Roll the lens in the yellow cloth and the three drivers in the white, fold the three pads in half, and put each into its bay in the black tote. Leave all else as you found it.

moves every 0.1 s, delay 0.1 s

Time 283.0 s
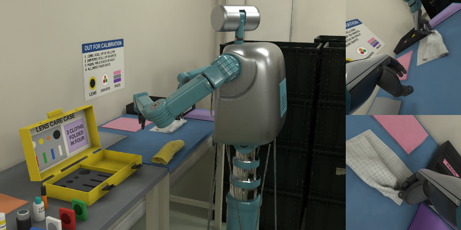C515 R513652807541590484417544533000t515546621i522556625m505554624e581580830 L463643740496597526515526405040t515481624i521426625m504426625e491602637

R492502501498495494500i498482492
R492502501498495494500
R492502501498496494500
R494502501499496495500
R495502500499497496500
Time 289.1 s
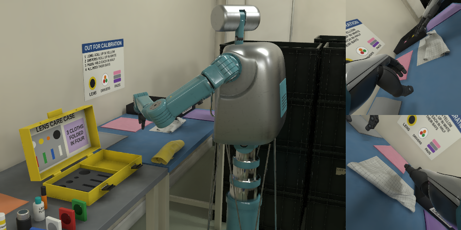C515 R515650790481598508410480539029t556604575i526641600m504653602e595589829 L463643740496597526515526405040t515481624i521426625m504426625e491602637

R507511495502500505500
R505511497502500504500
R504512498502500504500
R503512498502500504500
R503512498501500504500
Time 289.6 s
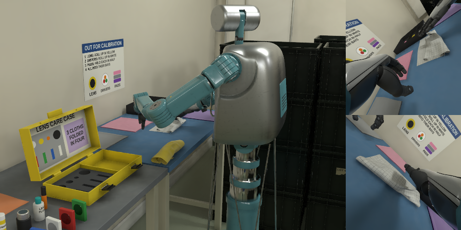C515 R517656789473596512412471538029t556604575i526641600m504653602e597593827 L463643740496597526515526405040t515481624i521426625m504426625e491602637

R502512498501500504500
R502511498502500504500
R502511499502500503500
R502510499501500503500
R501509499
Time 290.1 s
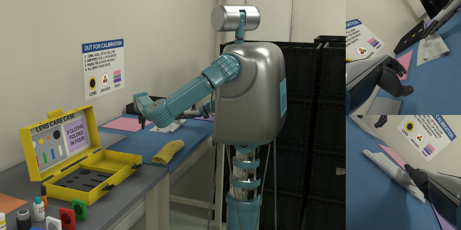C515 R518662788467593515414464537029t556604575i526641600m504653602e599598824 L463643740496597526515526405040t515481624i521426625m504426625e491602637

R501508499
R501507500
R501506500
R501506500
R501506499
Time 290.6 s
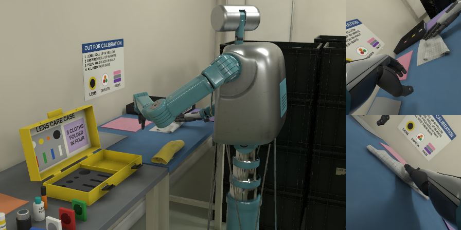C515 R519666788465593515415463537029t556604575i526642599m504653602e599600823 L463643740496597526515526405040t515481624i521426625m504426625e491602637

R501506499i500502497
Ri500501498
R500504500i501501497e496499501
Ri501502497m501500500
Ri501501497m501499501
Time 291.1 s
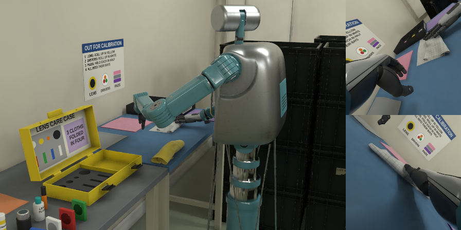C515 R519668787464592515415461537031t556604575i526645596m504654601e599601822 L464643740496597526515526405040t515481624i521426625m504426625e491602637

Ri501501497 L500500500
Ri501501497
Ri501501496
Ri501502495m500498502
R499502500i501502495m500498503
R498501501i500499501m500497504
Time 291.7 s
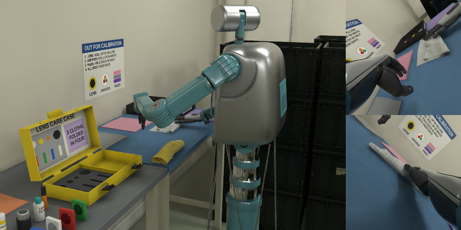C515 R519668787465592515415462537032t556604575i528646593m505655600e598601823 L463643740496597526515526405040t515481624i521426625m504426625e491602637

R497501502i499499502
R496501502i499499503
R495501502i499498504m500496504
R494501502m500496504
R494501503i500497504
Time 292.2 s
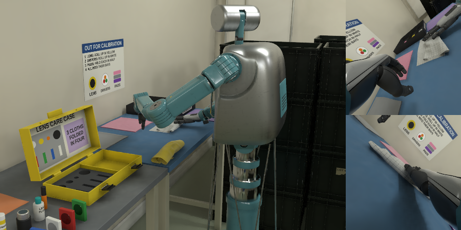C515 R517668788465593515415462536032t556604575i527646593m504654601e597601822 L464643740496597526515526405040t515481624i521426625m504426625e491602637

R494502503
R493502503i500497503m500498503
R493502503i499497503
R493502503i499497503m500499502
R493502504m500499501
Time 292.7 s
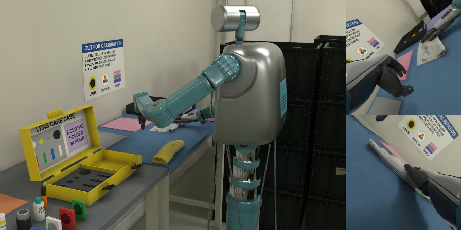C515 R513668790465592515415462536029t556604574i527643596m504652603e596601822 L464643740496597526515526405040t515481624i521426625m504426625e491602637

R493502504
R494502503i500499502
R494502502t499500500m500500499
R494502503m500501498
R494502503t500500501m500502498
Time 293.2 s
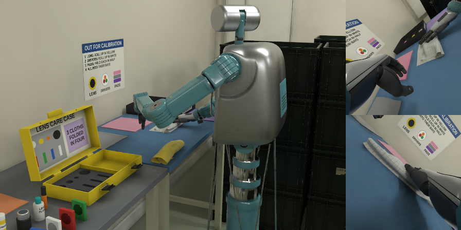C515 R510669791465593514415462537028t555604574i526643598m504651604e594601822 L464643740496597526515526405040t515481624i521426625m504426625e491602637

R494502503
R495502502i500501499
R496502502i500501498
R497502502t500499502
hold
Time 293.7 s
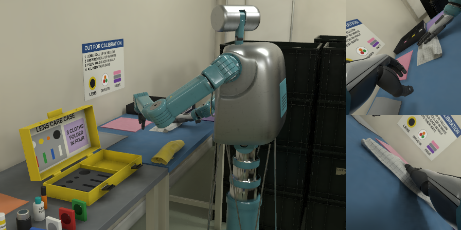C515 R507669792465593514415462537029t555605574i527643598m504653602e593601822 L464643740496597526515526405040t515481624i521426625m504426625e491602637

R499502501
Rt501499502
Rt502498502
Rt500499502
Rt498500501
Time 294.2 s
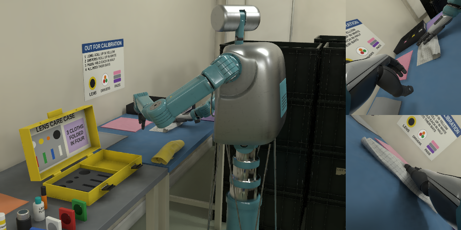C515 R506669793465593514415462537029t556604574i527643597m504653602e592601822 L464643740496597526515526405040t515481624i521426625m504426625e491602637

Rt499499501
Rt502498501
hold
hold
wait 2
Rt502499502
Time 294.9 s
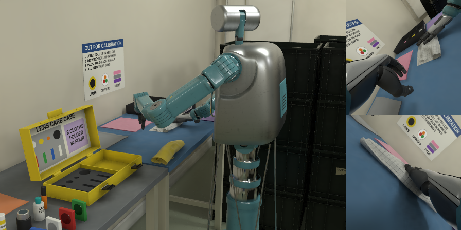C515 R506669793465593514415462537030t555604574i527643597m504653602e592601822 L464643740496597526515526405040t515481624i521426625m504426625e491602637

hold
hold
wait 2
R499502500
R498502501
R496502501
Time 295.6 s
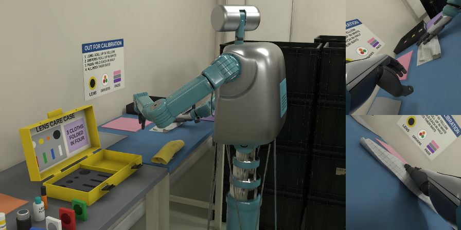C515 R506669793465593514415462537030t556604574i527643597m504653602e592601822 L464643740496597526515526405040t515481624i521426625m504426625e491602637

R495502501
R495503502t500499501
R494503503
R494502503e493498500
R493502504t500499502
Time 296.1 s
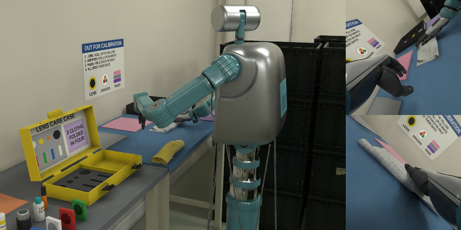C515 R503669794465593514415462537030t556604574i527643597m504653602e591601822 L464643740496597526515526405040t515481624i521426625m504426625e491602637

R492503504501500499500
R492503504
R493503504t499499502
R493503504t499499502
R493503503t499499502
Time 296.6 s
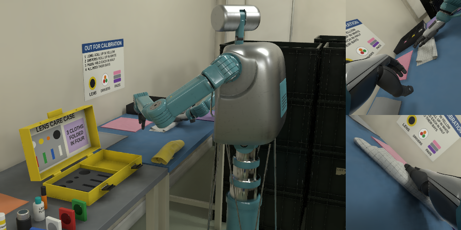C515 R499669796465592514415462536030t556604574i527643597m504653602e588601821 L464643740496597526515526405040t515481624i521426625m504426625e491602637

R494503503
R494503503t499499502
R495502503
R495503503t500499502
R495503503t499500502
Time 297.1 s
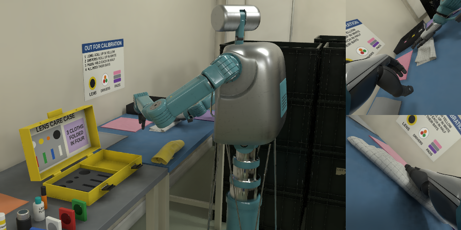C515 R496669797465592514415462536030t554604575i527643597m504653602e587601821 L464643740496597526515526405040t515481624i521426625m504426625e491602637

R497503502t501499502
R498503502
Rt501498502
Rt501498502
Rt501499501
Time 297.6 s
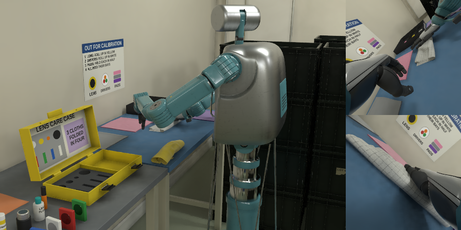C515 R495669797465592514415462536030t555604575i527643597m504653602e586601821 L464643740496597526515526405040t515481624i521426625m504426625e491602637

Rt501499501
hold
R500503500
hold
hold
Rt500500501
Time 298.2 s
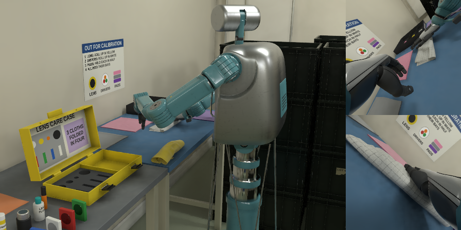C515 R495669797465592514415462536030t556604575i527643597m504653602e586601821 L464643740496597526515526405040t515481624i521426625m504426625e491602637

hold
Rt499500501
Rt500499501
hold
Rt500499501
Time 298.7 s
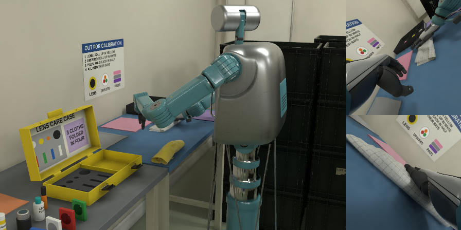C515 R495669797465593515415462536029t556604574i527643597m504653602e585601821 L464643740496597526515526405040t515481624i521426625m504426625e491602637

hold
hold
R501499500500500499500
R501495500500500498500
R500491500500500498500
